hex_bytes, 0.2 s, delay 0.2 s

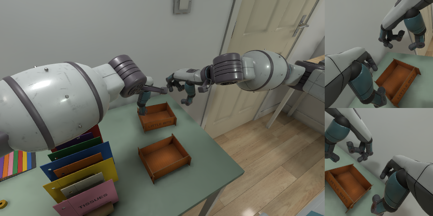R 78 410 572, -18 97 19, -65 -26 71, 36, tips 23 20 140, 23 96 142, 9 54 93. L -50 415 514, 1 99 14, -10 14 -99, 36, tips 23 -19 141, 23 -97 142, 8 -55 93. Camera 526, 2 64 77, 100 -4 0

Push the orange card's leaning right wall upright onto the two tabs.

77C7D765C8008008009038287D97FF80480F7FB80080080072888B6CE8008008008FF81D8227FD7FF7B480B800800800
